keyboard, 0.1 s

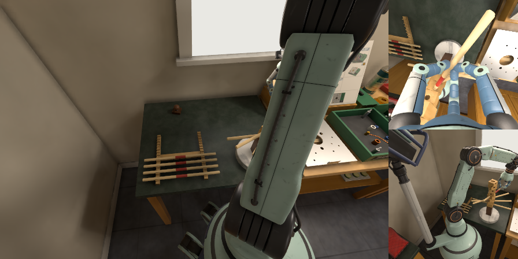R 321 420 517, -15 98 -11, 95 12 -28, 5, tips 0 -15 146, 5 6 143, -6 6 143. Base. Head -52 51. Camera 682, 0 78 63, 100 0 0

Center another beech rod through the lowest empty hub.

> a2 s8 x5
